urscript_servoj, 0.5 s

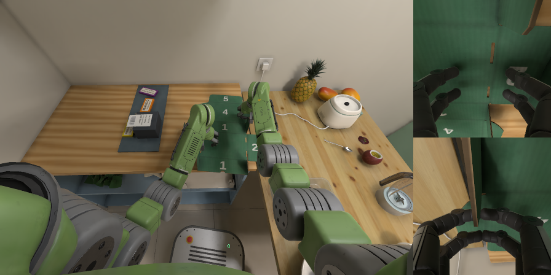R joints -7 42 11 43 152 90 68, 740 -122 29, 34 1 -94, -5 100 0, 0, tips 18 -8 131, 18 5 131, -18 6 132, -18 -6 131. L joints -16 1 36 75 132 125 63, 548 83 23, 20 1 -98, -5 100 0, 66, tips 19 41 143, 18 -41 143, -18 -41 143, -18 41 143. Torso joints 683. Base. Head 8 56. Camera 105 10 718, 55 8 -83, 14 -99 0
servoj([-0.1259, 0.7410, 0.1857, 0.7433, 2.6462, 1.5764, 1.1855]) # right
rq_move(255) # right
set_thumb([0.018, -0.008, 0.131]) # right
set_index([0.018, 0.005, 0.131]) # right
set_middle([-0.018, 0.006, 0.132]) # right
set_ring([-0.018, -0.006, 0.131]) # right
servoj([-0.2736, 0.0162, 0.6345, 1.3049, 2.3093, 2.1883, 1.1060]) # left
rq_move(121) # left
set_thumb([0.019, 0.041, 0.143]) # left
set_index([0.018, -0.041, 0.143]) # left
set_middle([-0.018, -0.041, 0.143]) # left
set_ring([-0.018, 0.041, 0.143]) # left
set_torso([0.683])
set_base([0.000, 0.000, 0.0000])
set_head([0.1390, 0.9738])

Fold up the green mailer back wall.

servoj([-0.1243, 0.7170, 0.2002, 0.7650, 2.6369, 1.5935, 1.1854]) # right
set_thumb([0.018, -0.007, 0.130]) # right
set_index([0.018, 0.002, 0.129]) # right
set_middle([-0.018, 0.003, 0.129]) # right
set_ring([-0.018, -0.002, 0.128]) # right
servoj([-0.2788, -0.0154, 0.6115, 1.3505, 2.3378, 2.1169, 1.1430]) # left
set_ring([-0.018, 0.042, 0.143]) # left
set_base([0.000, 0.000, -0.0001])
